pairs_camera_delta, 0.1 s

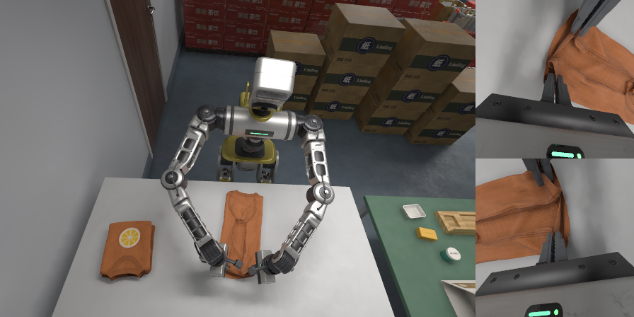R -49 434 984, 20 59 78, -11 81 -58, 3. L 56 453 983, -48 49 73, -8 -85 52, 4. Base. Camera 1892, 10 -61 -78

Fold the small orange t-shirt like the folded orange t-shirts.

R: position x=+3 y=-17 z=-15 rotation rx=-1.0 ry=-0.7 rz=-0.6 grip=-3 | L: position x=+3 y=-16 z=-14 rotation rx=-0.5 ry=+0.8 rz=+0.6 grip=-2 | base forward=+0 left=+0 turn_left=+0.0
